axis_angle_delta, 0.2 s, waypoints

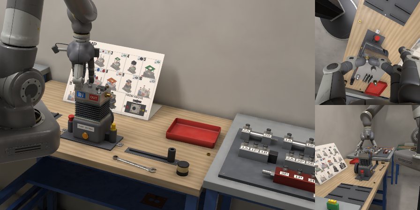R 340 271 997, 0 0 -100, 47 88 0, 5, tips 0 -16 160, 30 95 176, 0 12 161, -30 94 176. Base. Camera -183 -1186 1596, 47 79 -39, 88 -47 9

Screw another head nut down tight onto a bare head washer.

position: 0.0 0.0 0.0; rotation: -0.22 0.51 -0.83 0.1; gripper: 1.0; thumb: 0.0 -0.3 0.0; index: 0.0 0.0 0.0; middle: 0.0 0.2 0.0; ring: 0.0 0.0 0.0
base: 0.0 0.0 0.0
